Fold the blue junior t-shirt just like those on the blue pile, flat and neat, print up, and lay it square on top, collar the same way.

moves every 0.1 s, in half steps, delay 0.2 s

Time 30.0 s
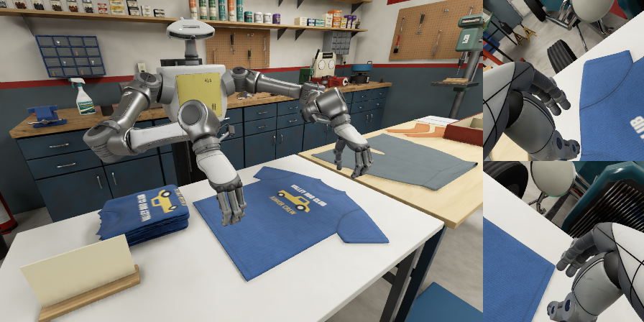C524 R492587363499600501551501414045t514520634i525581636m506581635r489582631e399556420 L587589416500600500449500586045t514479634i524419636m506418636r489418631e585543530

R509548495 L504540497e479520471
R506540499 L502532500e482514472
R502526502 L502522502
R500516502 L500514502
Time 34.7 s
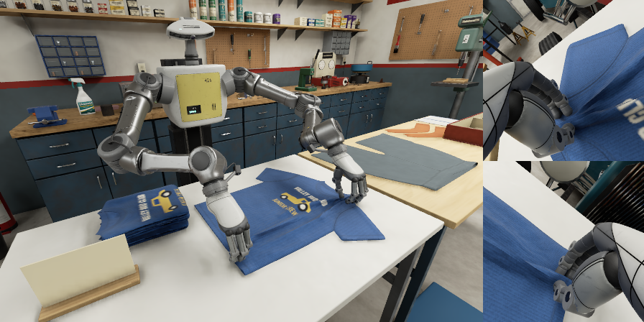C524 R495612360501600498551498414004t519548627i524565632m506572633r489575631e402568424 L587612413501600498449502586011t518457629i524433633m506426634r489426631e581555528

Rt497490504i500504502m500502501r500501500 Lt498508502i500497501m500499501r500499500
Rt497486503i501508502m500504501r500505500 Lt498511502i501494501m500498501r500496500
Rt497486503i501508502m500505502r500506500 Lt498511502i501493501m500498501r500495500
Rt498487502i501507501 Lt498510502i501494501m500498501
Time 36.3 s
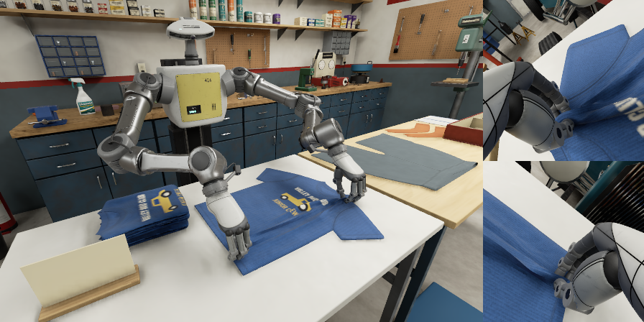C524 R496612360501600498551498414000t519549629i524564633m506565633r489567631e402568424 L587612413501600498449502586002t518453630i524436633m506435633r489434631e581555528

Rt500513494m500496499 Lt501484493m500506499r500502500
Rt500514494i499488496m500495499r500498500 Lt501483493i499512496r500502500
Rt500514494 Lt501482492i499513495m499506498r500502500
Rt500514494r500498500 Lt501482492m499506498r500502500
Rt501515493i498487495m499495498r500498500 Lt501482492i499514495r500502500
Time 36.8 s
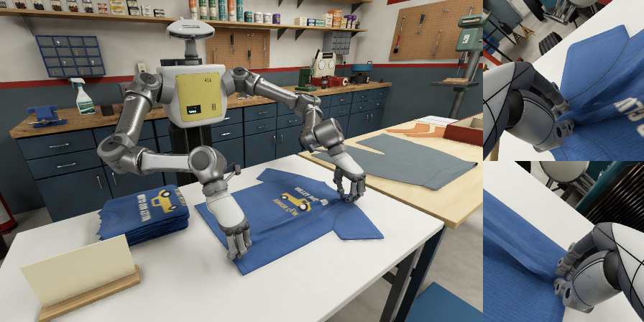C524 R495612360501600498551498414000t519549629i524564634m507563633r489564631e402568424 L587612413501600498449502586000t518453631i524436634m507437634r489437631e581555528

Rt501515493 Lt501482491m500507497
Rt501515493 Lt501481491
Rt501515493m500495498 Lt501481492r500501500
Rt501516493 Lt501481492
Rt501516493i499486495 Lt501481492
Rt501516493r500499500 Lt501481491i497515494m500507497
Rt501516492m500494498 Lt501481490r500501500
Rt501516492 Lt501481490i498516494m500508497
Rt501516492i497486495 Lt501481491
Rt501516492 Lt501481491
Rt501517492m499494498r500499500 Lt502480491
Rt501517492i498485495 Lt502480491
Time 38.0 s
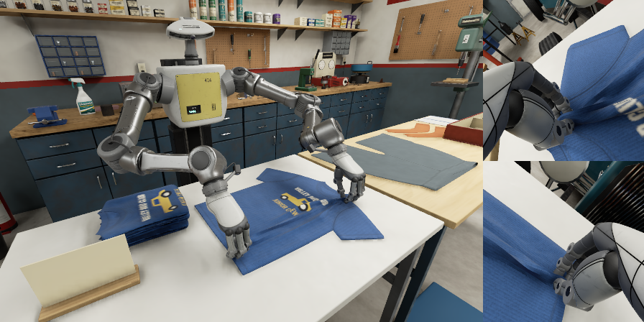C524 R496612360501600498551498414000t519550630i525563634m507562634r489560631e402568424 L587612413501600498449502586000t518452631i525436635m507438634r489441631e581555528

Rt501517492 Lt502480491
Rt501518492m500494498 Lt502480490
R501500504t501518491i497485494r500499500 L501500504t502480490i497516494m499508497r500501500
R501496504t501519491m500493497 L501496504t502480490
R499486504t501519491 L501486504t502480490
R499472506t501519491 L499472506498500498500t502479490
R499458508498500498500t501519491i498484494r500499500 L499458508t502479490
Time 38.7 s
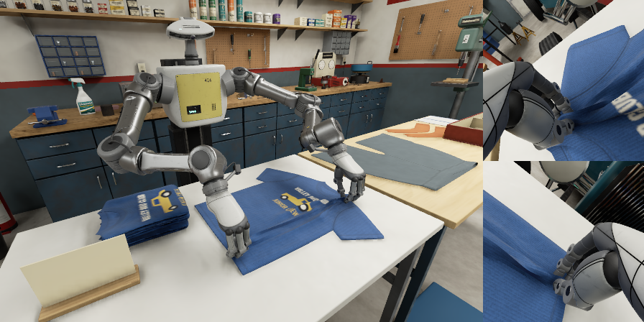C524 R496611360501600498551498414000t519549631i525563635m506561634r489559631e402567424 L587611413501600498449502586000t518452632i525436635m507438635r489442631e581555528

R499446510t501519491 L499448508498502498500t502479490
R499440508496500499500t501519491 L499440508496500499500t502479490
R499434506496500499500t502519491 L501434508496500499500t502479490e502468486
R501430506496500499500t502519491 L503434508496500499500t502479490e502466484
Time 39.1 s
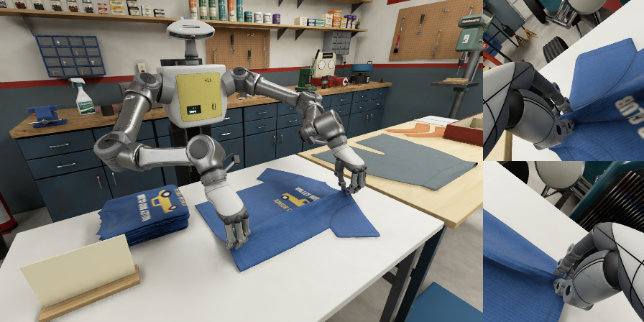C524 R495605361502600497551496414000t519549631i525563635m506561634r489558631e401565423 L587605414502600497449503586000t518452632i525436635m506439635r489442631e583552530

R503428506495500497500t502519491 L505430505495500497500t502479490i497517494e500468484
R503430506493500497500t502519491m500493497 L503430506493500497500t502479490e498474484
R503428506493500497500t502519491 L505430507493500497500t502479490m500508497e498474486
R505430505493500497500t502519491 L507432507493500497500t502479490r500501500e498474486
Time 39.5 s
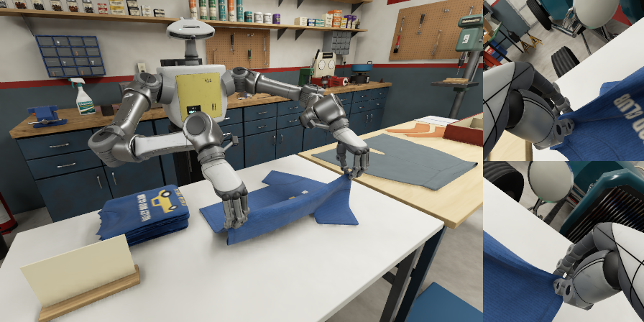C524 R495588361504600493550492414000t519549631i525563635m506561634r489557631e400559421 L587588414504600493450508586000t518452632i525436635m506439635r489442631e586544532

R509430505491500495500t502519491 L509432507491500495500t502478490i498517493e498476486
R511430504491500495500t502520491 L509430505491500495500t502478490
R511428504491500495500t502520491 L511430504491500495500t502478489
R509432505491500495500t502520490i497483493r500499500e509472493 L510430502489500496500t502478489m499508496
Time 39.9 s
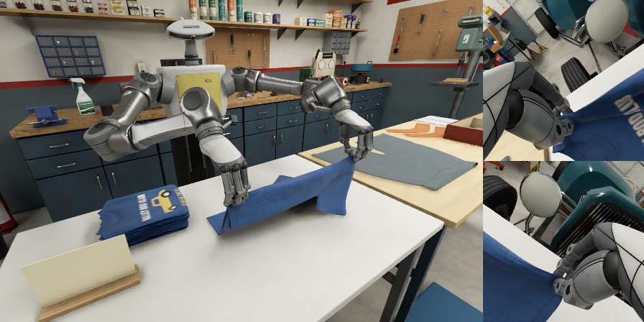C524 R497573361507599488550486415000t519550631i525563635m507561635r489557631e400553419 L589573415507599488450514586000t518453632i524437635m507440635r489443631e588538534

R511432504489500496500t502520490m499492496 L510432502489500496500t502478489
R513432504489500496500t502520490 L511432504491500495500t502478489
R513430504491500493500t502520490 L510432502491500495500t502478489
R510432502491500493500t502520490 L512434502491500495500t502478489e493474477
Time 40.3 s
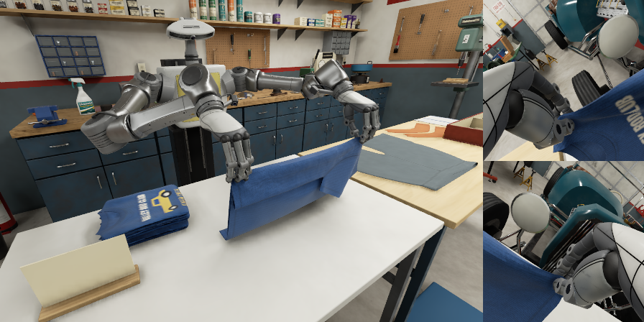C524 R498560361510598482549479416000t519550631i525563635m507561635r489557631e401546417 L591560415511598482451521584000t518452632i525436636m506440635r489443631e589532535

R512432500491500495500t502520490 L512434500491500495500t502478489e492472475
R514432498491500495500t502520490 L514432498491500495500t502478489e492476473
R515432494491500495500t502520490 L515434494491500495500t502478489e487476470
R515434492491500495500t502520490 L515436492491500495500t502478489
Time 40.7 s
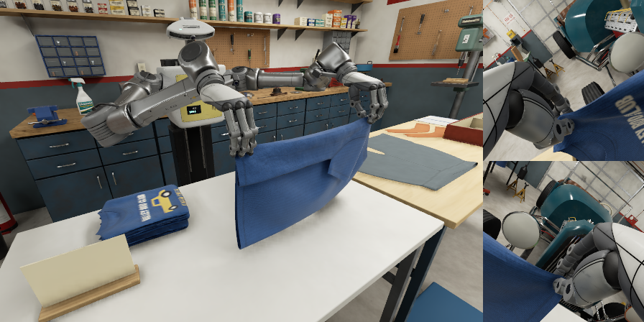C524 R501543360515596474548470418000t519550631i525564635m506561635r489557631e404540416 L593543414515596475452529583000t518452632i525436636m506440635r489443631e590526536

R517434489492500497500t502520490 L515436490491500495500t502478489
R517436489493500497500t502520490 L516438487491500495500t502478489
R517440489493500495500t502520490 L516440487491500495500t502478489
R515446490493500495500t502520490 L517448489493500497500t502478489
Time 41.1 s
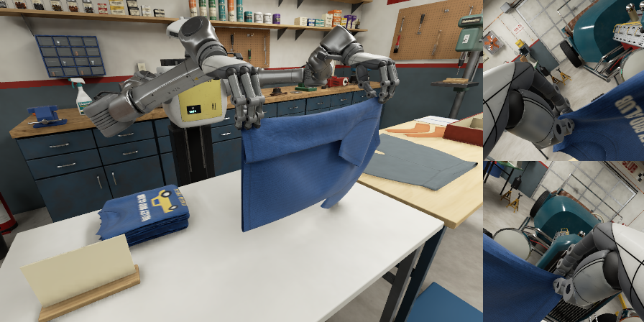C524 R505528357518593469547464419000t519550631i525564635m506561635r489557631e409533416 L597529411518593469453536581000t518452632i525436636m506440635r489443631e589520534

R513456490493500497500t502520490 L515456492493500497500t502478489
R511466494493500497500t502520490 L511466494t502478489
R508476499t502520490 L508478497496500499500t502478490
R504486499t502520490 L504488499498500498500t502478490
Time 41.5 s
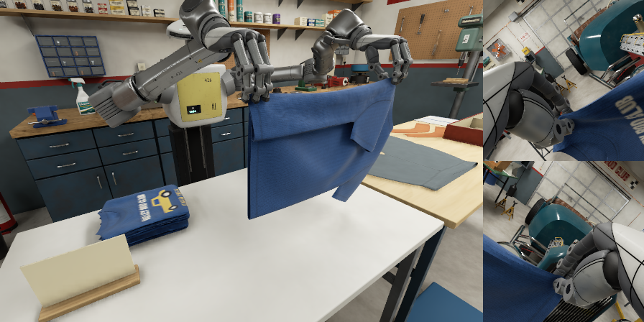C524 R508517354520591465546460421000t519550631i525564635m506561635r489557631e413526416 L600517408520591465454541579000t518452632i525436636m506440635r489443631e587516531

R502494502t502520490 Lt502478489
Rt502520490 Lt502478489r500501500
Rt502520490 Lt502478489
Rt502520490 Lt502478489
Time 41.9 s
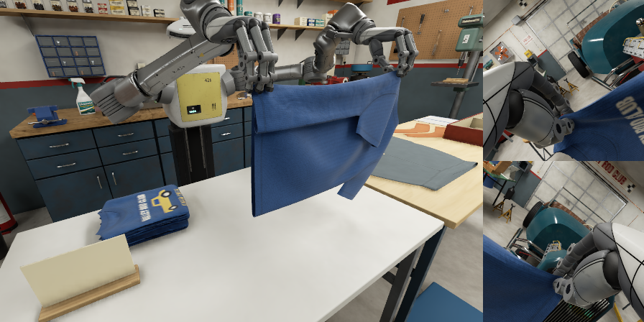C524 R509513353521591464546458422000t519550631i525564635m506561635r489557631e415525416 L601513406521591464455542578000t518452632i525436636m506440635r489443631e586514530

Rt502520490 Lt502478489
Rt502520490 Lt502478489
Rt502520490 Lt502478489
Rt502520490 Lt502478489
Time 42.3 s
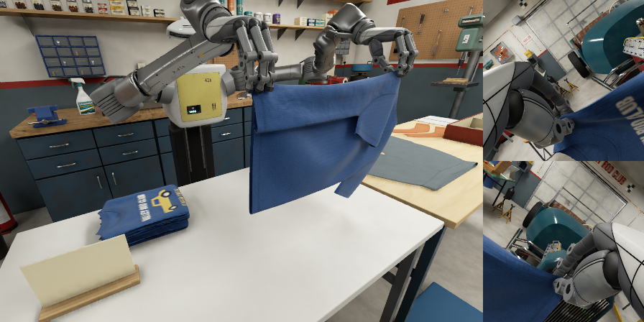C524 R509513353521591463546458422000t519550631i525564635m506561635r489557631e415525416 L601514406521591464455542578000t518452632i525436636m506440635r489444631e586514530

Rt502520490 Lt502478489
Rt502520490 Lt502478489
Rt502520490 Lt502478489
Rt502520490 Lt502478489
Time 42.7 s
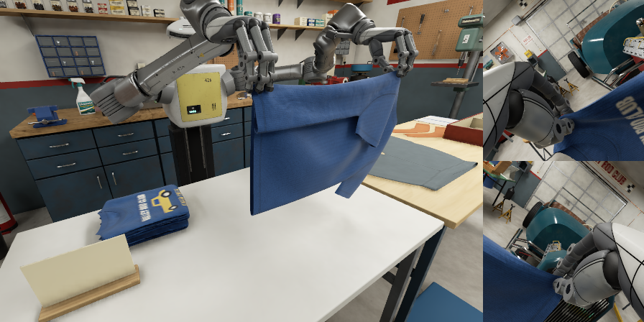C524 R509513353521591463546458422000t519550631i525564635m506561635r489557631e415525416 L601514406521591464455542578000t518452632i525436636m506440635r489444631e586514530

Rt502520490 Lt502478489
Rt502520490 Lt502478489
Rt502520490 Lt502478489
Rt502520490 Lt502478489
Rt502520490 Lt502478489
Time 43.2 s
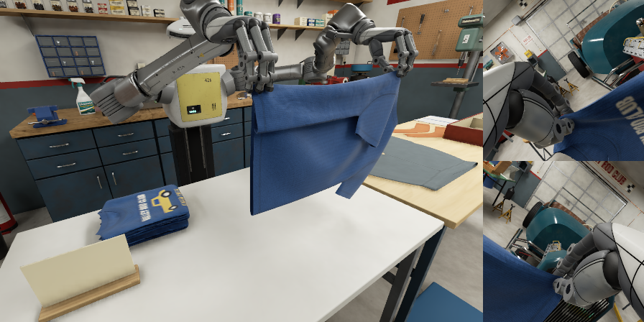C524 R509513353521591463546458422000t519550631i525564635m506561635r489557631e415525416 L601514406521591464455542578000t518452632i525436636m506440635r489444631e586514530

Rt502520490 Lt502478489
R503500504t502520490 L502500502t502478489
R506500497t502520490 L505500495t502478489
R510500488t502520490 L508500489t502478489
R513500480t502520490 L513502482t502478489
R517502477t502520490 L517504479t502478489
R517502477t502520490 L517504477t502478489
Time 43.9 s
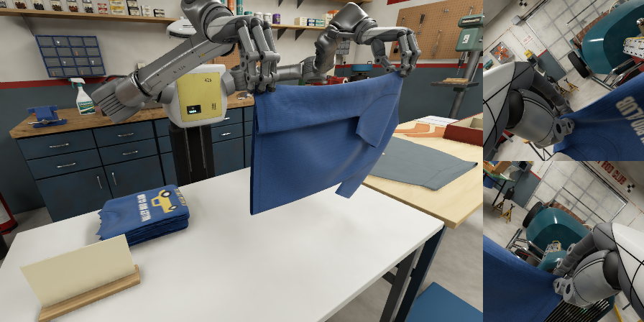C524 R510513351521591464546458422000t519550631i525564635m506561635r489557631e416524416 L602513404521591464455542578000t518452632i525436636m506440635r489444631e585514528

R517502477t502520490e525488506 L517502477t502478489
R517500477t502520490e528488510 L517502477t502478489e468492448
R515498478t502520490 L517500477t502478489
R517500479t502520490 L515500478t502478489
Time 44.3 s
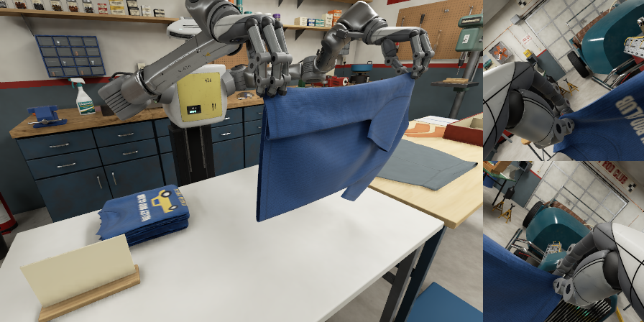C524 R514514346521591464546458422000t519550631i525564635m506561635r489557631e421522417 L606514399521591464454542579000t518452632i525436636m506440635r489444631e582514522

R515502480t502520490 L515502480t502478489
R513502482t502520490 L513502482t502478489
R508500489t502520490 L508504489t502478489
Rt502520490 L502502498t502478489
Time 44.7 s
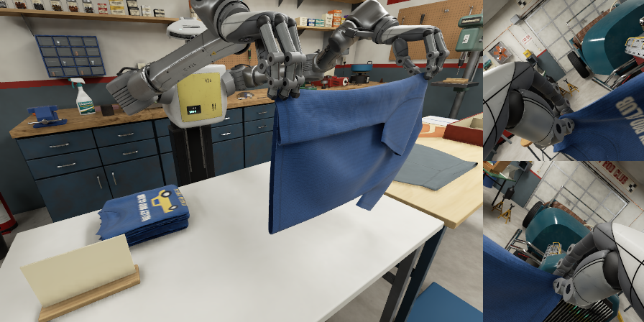C524 R517514340521591464546458422000t519550631i525564635m506561635r489557631e427519419 L609514393521591464454542579000t518452632i525436636m506440635r489444631e579512517

Rt502520490 Lt502478489
R499500506t502520490 Lt502478489
Rt502520490 Lt502478489
Rt502520490 L499502508t502478489
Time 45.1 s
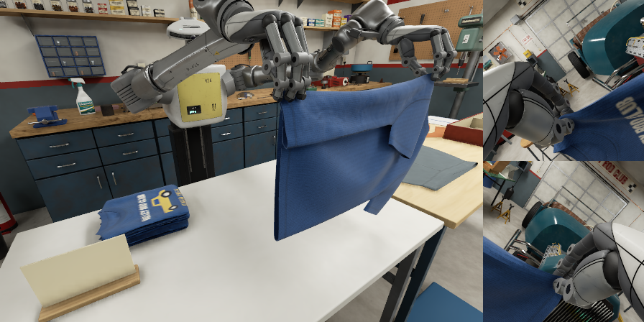C524 R519514337521591464546458422000t519550631i525564635m506561635r489557631e429518420 L611515390521591464455542579000t518452632i525436636m506440635r489444631e577512514

R498504512t502520490 L498506512t502478489
R493508519t502520490 L493508519t502478489
R488510526t502520490 L488512526t502478489
R483512535t502520490 L483516533t502478489
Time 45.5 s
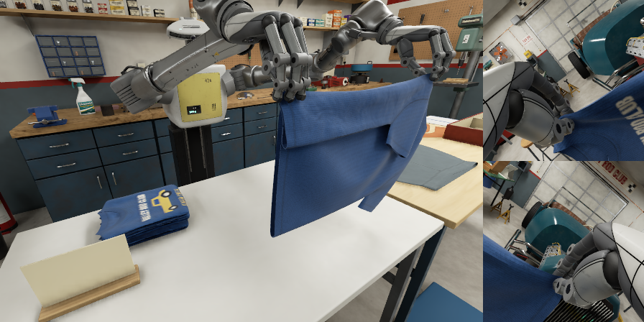C524 R519515337521591463546458422000t519550631i525564635m506561635r489557631e428519419 L611515391521591464455542578000t518452632i525436636m506440635r489444631e578512515

R480516539t502520490 L482516539t502478489
R478518546t502520490 L478518544t502478489
R475520548t502520490 L475522548t502478489
R473522550t502520490 L473526552t502478489
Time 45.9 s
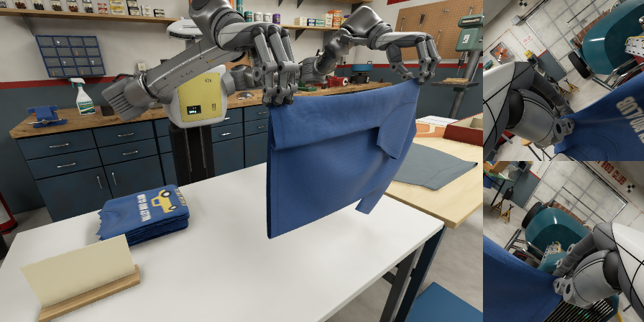C524 R515518343522590463545457422000t519550631i525564635m506561635r489557631e421524417 L607518397522590463455543578000t518452632i525436636m506440635r489444631e582515522

R473526552t502520490e459528496 L473526552t502478489e511518521
R474528554t502520490e461530498 L473528552t502478489e509516521
R472530555t502520490e464534499 L472530555t502478489e507518521
R472532555t502520490 L474534554t502478489e509524521
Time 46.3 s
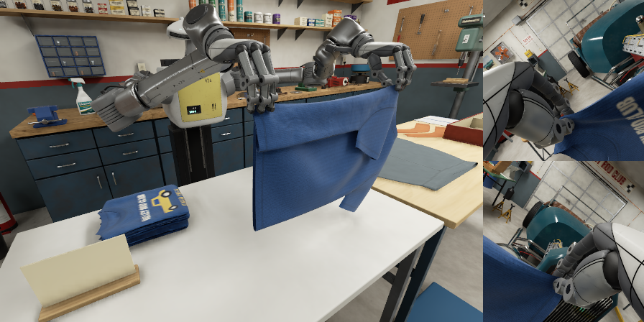C524 R509523353522590463545457422000t519550631i525564635m506561635r489557631e412530416 L601523407522590463455543578000t518452632i525436636m506440635r489444631e588520532

R473534552t502520490 L474536554t502478489e509524521
R473536552t502520490 L473538552t502478489e507520519
R471540553t502520490 L471542553t502478489
R474544554t502520490 L471544553t502478489
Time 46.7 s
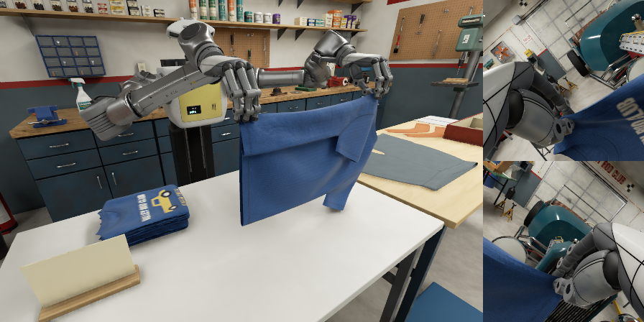C524 R503529364522590463545457422000t519550631i525564635m506561635r489557631e404537416 L595529417522590463455543578000t518452632i525436636m506440635r489444631e592524542

R473546552t502520490 L473548552t502478489
R473548550t502520490 L475548552t502478489
R475548550500500500500t502520490 L475548550500500500500t502478489
R475550550t502520490 L475548548t502478489
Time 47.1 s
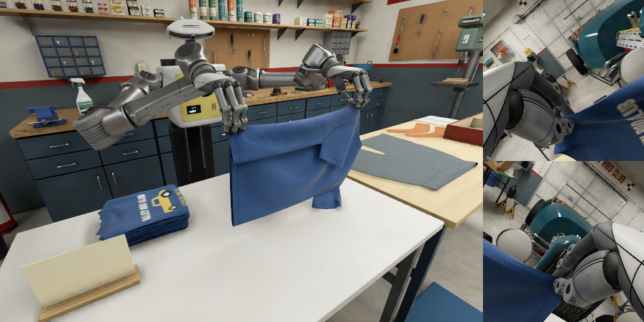C524 R497538375522590463545457422000t519550631i525564635m506561635r489557631e396545417 L588539428522590463455543578000t518452632i525436636m506440635r489444631e594528552

R475550550498500500500t502520490 L477550548498500500500t502478489
R477550548t502520490 L477550548t502478489e501526518
R477550548t502520490e466536515 L477552548498500500500t502478489
R476550546500500500500t502520490e464536517 L477552548t502478489
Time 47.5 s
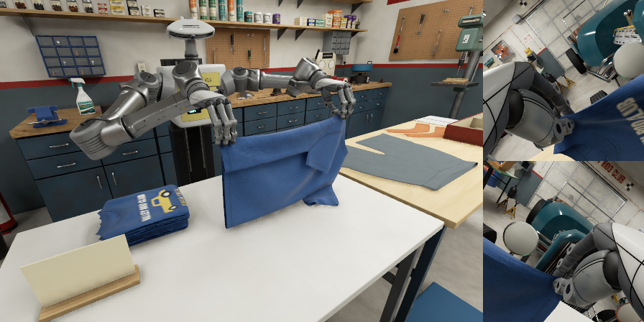C524 R491548384522590462545456422000t519550631i525564635m506561635r489557631e389554420 L583547437522590462455544578000t518452632i525436636m506440635r489444631e595534561

R476550546498500500500t502520490e467540521 L476552546500500500500t502478489
R476552546498500500500t502520490e465540523 L476552546500500498500t502478489
R477552548498500500500t502520490e465540523 L477552548498500498500t502478489
R477552548t502520490e465540525 L477552548t502478489
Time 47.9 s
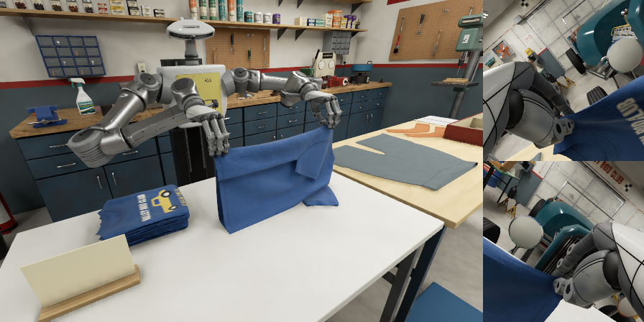C524 R485560394523589461545455423000t519550631i525564635m506561635r489557631e382562423 L577560448523589461455545577000t518452632i525436636m506440635r489444631e595539569

R477552548498500500500t502520490e466540527 L477552548498500500500t502478489
R476550546t502520490e464538530 L476552546t502478489
R476550546500500500500t502520490e464536530 L476554546t502478489
R478548544t502520490e466532529 L476550544500500500500t502478489
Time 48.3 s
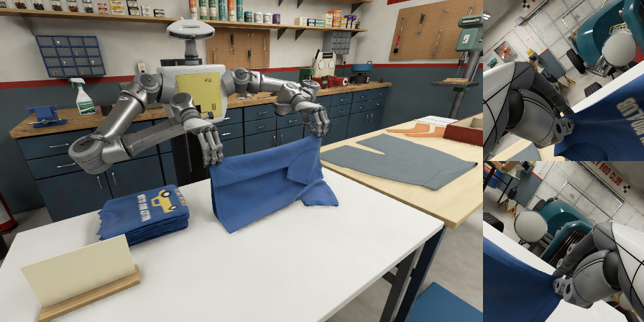C524 R480569403523588460545453424000t519550631i525564635m506561635r489557631e376570428 L572569456524588460455547576000t518452632i525436636m506440635r489444631e594545577

R478550544500500500500t502520490e466532531 L478550544t502478489
R478550544498500500500t502520490e465532534 L480550541498500498500t502478489
R480548543t502520490e465530534 L480550541t502478489
R480546541498500500500t502520490e467526535 L480548541t502478489
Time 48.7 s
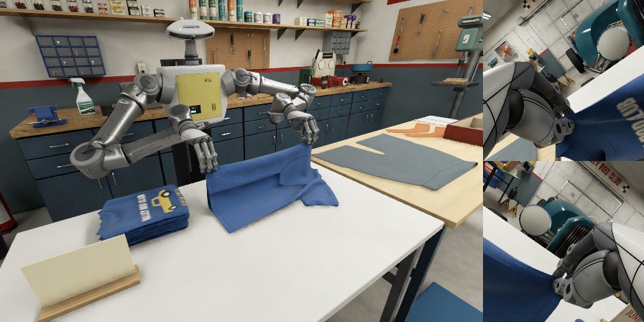C524 R474582413524588459544452424000t519550631i525564635m506561635r489557631e371578435 L566581466524588459456547576000t518452632i525436636m506440635r489444631e592552583

R480546539498500498500t502520490e465524536 L480548541498500500500t502478489
R482544539t502520490e465522534 L482544539t502478489
R481542537t502520490e467520533 L481544537498500498500t502478489
R481540537498500500500t502520490e468516533 L483542535t502478489
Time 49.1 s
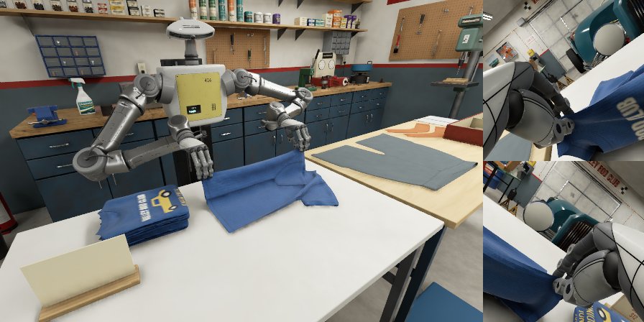C524 R470590420524587457544451425000t519550631i525564635m506561635r489557631e365585442 L562590474525587458456549575000t518452632i525436636m506440635r489444631e589558590

R483538535t502520490e470512531 L483538535t502478489
R485536533t502520490e472508526 L485536533t502478489
R486532528t502520490 L486534530t502478489
R488530526t502520490 L488530528t502478489
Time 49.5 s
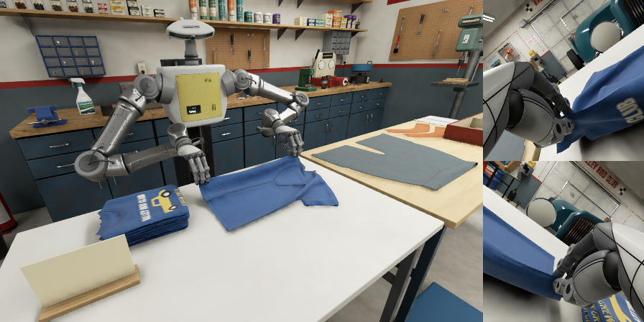C524 R465600429525586456544450426000t519550631i525564635m506561635r489557631e359591450 L557600482525586457457550575000t518452632i525436636m506440635r489444631e586564596

R489524524t502520490 L489526524t502478489
R491520522t502520490 L493524519t502478489
R494518517t502520490 L494518517t502478489
R496512511t502520490 L496512513t502478489
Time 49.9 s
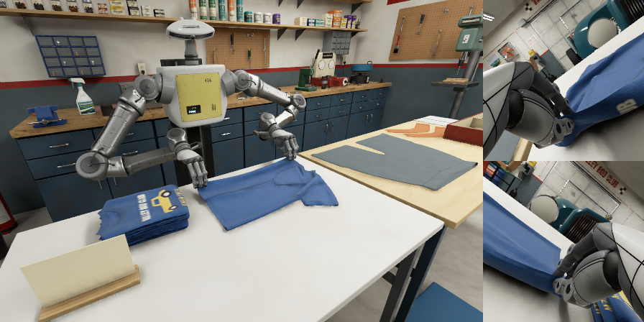C524 R462607434525586456544450426000t519550631i525564635m506561635r489557631e355594455 L554606487525586457457550575000t518452632i525436636m506440635r489444631e583567601

R499506506t502520490 Lt502478489
R501502504t502520490 Lt502478489
Rt502520490 Lt502478489
Rt502520490 Lt502478489
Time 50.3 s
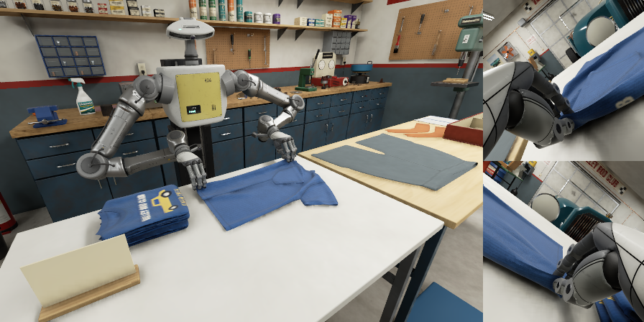C524 R461609436525586456544450425000t519550631i525564635m506561635r489557631e354595458 L553609489525587457456550575000t518452632i525436636m506440635r489444631e582568603

Rt502520490 Lt502478489
Rt502520490 Lt502478489
R501500504t502520490 Lt502478489
Rt502520490 L502504502t502478489
Rt502520490 Lt502478489
Rt502520490 Lt502478489
Rt502520490 Lt502478489
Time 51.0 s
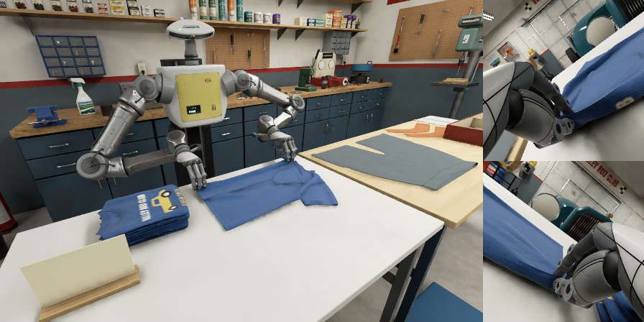C524 R461609436525587457544450425000t519550631i525564635m506561635r489557631e354595458 L553609489525587457456550575000t518452632i525436636m506440635r489444631e582568603

Rt502520490 Lt502478489
Rt502520490 Lt502478489
Rt502520490e491482495 L501502504t502478489e500502484
R501502504t502520490e490472499 Lt502478489e496498484
Rt502520490e488466504 Lt502478489e492494487
Rt502520490e487464508 Lt502478489e492492487
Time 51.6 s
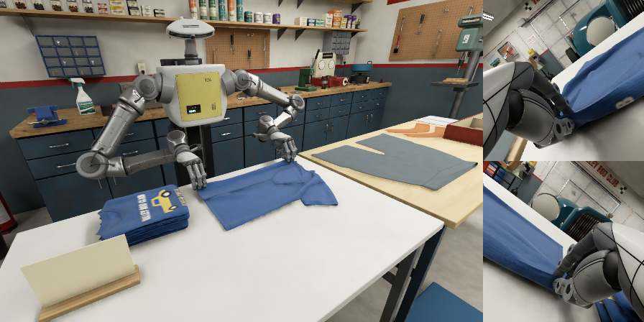C524 R461609436525587457544450425000t519550631i525564635m506561635r489557631e354594458 L553609489525587457456550575000t518452632i525436636m506440635r489444631e582568603

Rt502520490e489462508 L503504504t502478489e490490487
Rt502520490e489462508 Lt502478489e490490487
R502500502t502520490e491464505 Lt502478489e490490487
Rt502520490e492466503 L501500504t502478489e492492487
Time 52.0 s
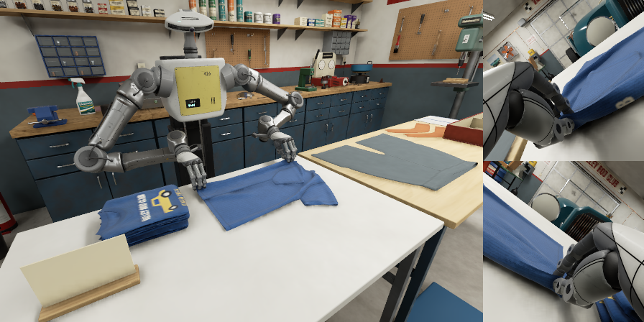C524 R461609436525587456544450425000t519550631i525564635m506561635r489557631e352588460 L553610489525587457456550575000t518452632i525436636m506440635r489444631e580564603

Rt502520490e494472501 Lt502478489e494494487
Rt502520490 Lt502478489
Rt502520490 Lt502478489
Rt502520490 Lt502478489
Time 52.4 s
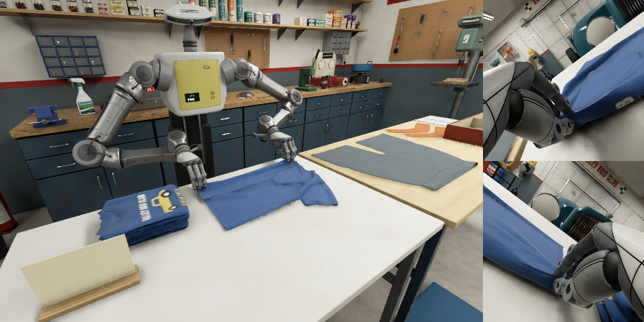C524 R461609436525586456544450425000t519550631i525564635m506561635r489557631e352582462 L553609489525587457456550575000t518452632i525436636m506440635r489444631e578561603

R501498504t502520490 Lt502478489
Rt502520490 Lt502478489
Rt502520490 Lt502478489
Rt502520490 Lt502478489
R499502506t502520490 L499502506t502478489
R496504511t502520490 L498504510t502478489
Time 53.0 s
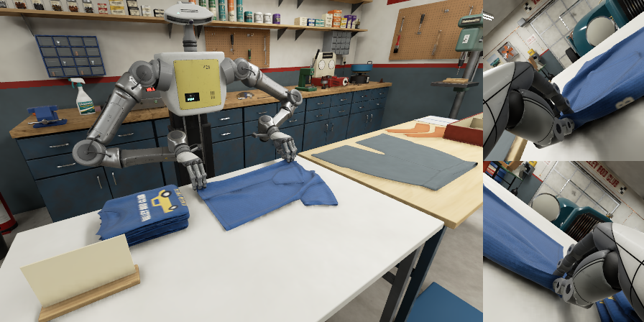C524 R461609436525587457544450425000t519550631i525564635m506561635r489557631e351582462 L553609489525587457456550575000t518452632i525436636m506440635r489444631e578560603

R494504515t502520490 L496506515t502478489
R494504515t502520490 L494506515t502478489
R496502513t502520490 L494506515t502478489
R496502511t502519490 L496504513t502479490
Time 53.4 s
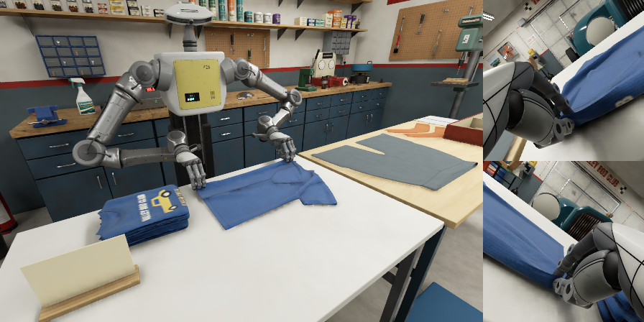C524 R460610438525587457544450425000t519550631i525564635m506561635r489557631e350582463 L552610491525587457457550575000t518452632i525436636m506440635r489444631e578561604

R497502508502500502500t501513494i498486495m500494498r500501500 L499502508502500502500t501485494i498515495m500506498r500499500
R499502506504500501500t499499500i499493498m500499499r500505500 Lt499499499i499507498m500501499r500495500
R501498504505500503500t498489503i500499500m500502501r500507500 L500500502505500503500t498509502i500501499m501497500r500492500
R502496502507500505500t498488503 L500498502507500505500t498509502i500502499m501498500r500495500
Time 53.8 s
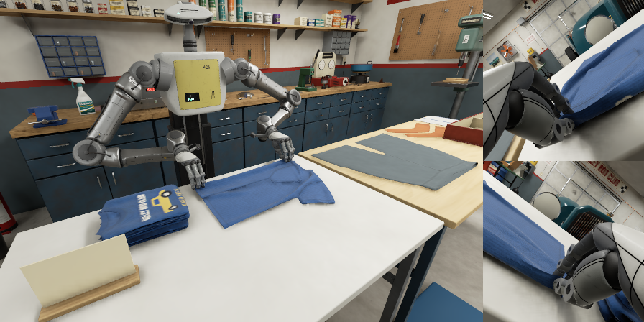C524 R459610439525587458544451425000t519550632i525563635m506561635r489557631e350583464 L551611493525587458456549575000t518452632i525436636m506439635r489443631e577561606

R502494502509500505500t497486502i501505500m500506501r500506500 L502496502509500505500t498512502i500497500m501495500r500494500
R502494502507500505500t499495501i500502500m500502500r500501500e501484482 L502496502509500505500t499506501i500498501m500498501r500498500
R500496502505500503500t499497500i500504500m500504500r500503500 L501496504t499505500i500495500m500496500r500495500
R501496504505500503500i500501500m500501500 L501496506504500501500t500500499i500498500m500499500r500499500
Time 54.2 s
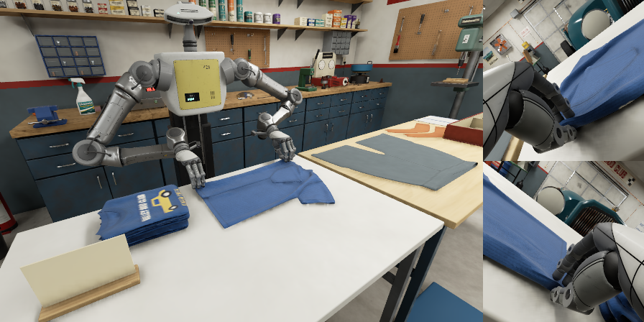C524 R459610439522590463545457422013t516536635i525564635m506565636r489565631e351582463 L551610493522590463455543578012t516464634i525437635m507436635r489435631e578559605

R499496508505500503500t499497500i500504500m500504500r500505500 L499498508504500501500t500503500i500496500m500496500r500496500
R498494510t499495500i500505500m500505500r500506500 L497496508502500502500t499505500i500495500m500495500r500495500e509498478
R497498508i500505500 L497498508502500502500i500495500e521482463
Le533466447
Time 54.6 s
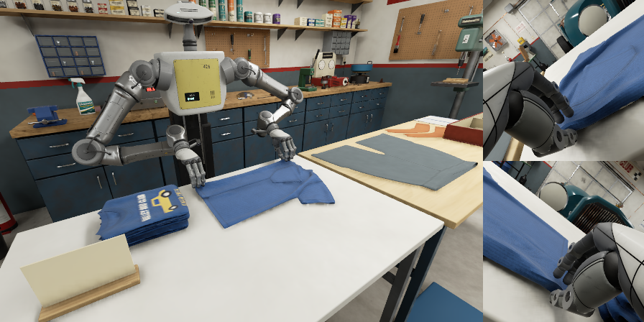C524 R459609440520592465546460421017t516534635i525567635m506567636r489568631e351581462 L551609493521592465454540579016t516466634i525433635m507433635r489433631e579557604

Le537458438
R501500504502500500500 Le535458434
Le529460433
Le527460433
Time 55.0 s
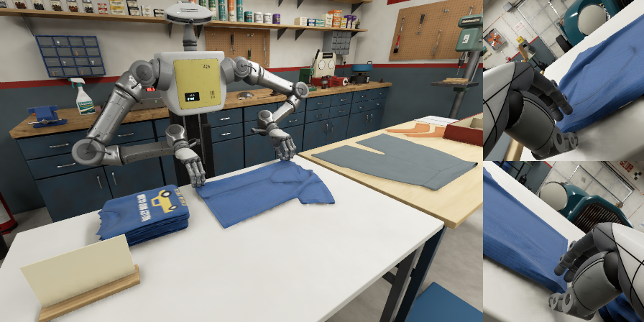C524 R458609440520592465546460421025t515530635i525572635m506571636r489572631e351581462 L550609494520592466454539580026t515470634i525428635m507429635r489428631e585550597

Le522460430
Le520460428
R502500502 Le515462427
Le514464429
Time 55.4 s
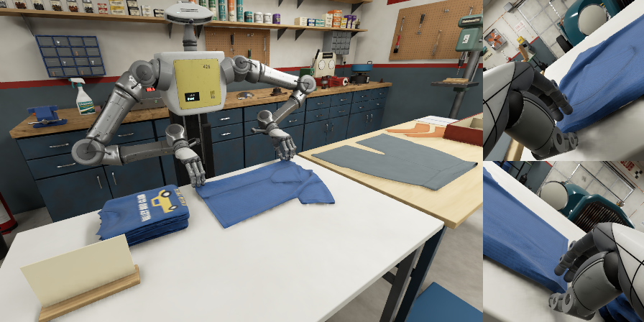C524 R458609441520592466546461421026t515530635i525572635m506571636r489572631e351581462 L550609494520592466454540579026t515470634i525428635m507429635r489428631e591540586

R501500504m500501500 Lt500501500i500499500m500498500r500498500e510466432
R497494508500500502500t500498500i500502500m500503500r500502500 L497496508502500502500t500502500i500498500m500497500e505476453
R494490515503500504500 L496490513505500503500e501486480
R496482515505500503500 L496484515507498503500e503488492
